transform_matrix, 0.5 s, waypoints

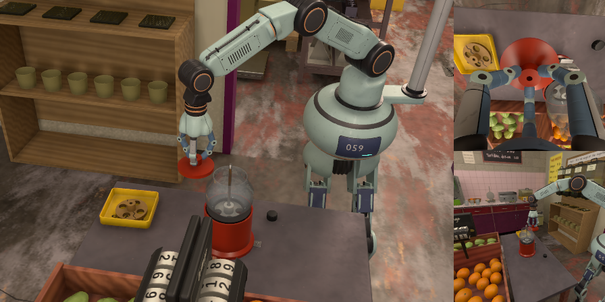R 328 -548 962, 0 0 -100, 60 80 0, 28, tips 0 -22 146, 19 11 146, -19 11 146. Camera 1507 -501 1786, -83 3 -56, 1 100 3
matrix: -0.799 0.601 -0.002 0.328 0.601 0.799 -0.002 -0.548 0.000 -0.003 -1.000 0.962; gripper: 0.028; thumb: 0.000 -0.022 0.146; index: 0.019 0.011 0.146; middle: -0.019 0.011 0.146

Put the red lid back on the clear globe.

matrix: -0.866 0.500 -0.006 0.380 0.500 0.866 -0.004 -0.508 0.003 -0.007 -1.000 1.067; gripper: 0.013; thumb: 0.000 -0.005 0.138; index: -0.003 -0.001 0.133; middle: 0.004 -0.002 0.132
